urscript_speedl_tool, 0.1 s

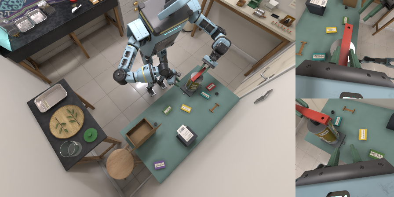R 224 947 504, 63 77 -12, -19 1 -98, 34. L 407 922 589, -51 72 -46, -67 0 75, 27. Base. Camera 1168, -2 93 37, 100 2 0

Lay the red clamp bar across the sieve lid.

speedl(in_tool([0.000, 0.000, 0.000, 0.00, 0.00, 0.00]), a=5) # right
rq_move(177) # right
speedl(in_tool([-0.029, 0.002, 0.031, 0.00, 0.00, 0.00]), a=5) # left
rq_move(252) # left
set_base([0.000, 0.000, 0.00])
